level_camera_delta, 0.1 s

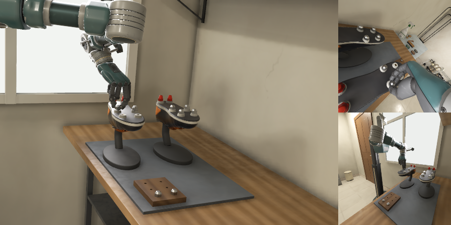R -136 330 1327, 0 100 2, 82 1 -58, 12, tips 15 32 124, 24 59 125, 7 60 125, -9 41 58, -21 40 53. Base. Camera 533, 2 25 97, 100 -10 0

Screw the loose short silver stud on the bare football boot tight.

R502500499499555500488t502514496i499495498m500495498r499501499l500500500 B500500500
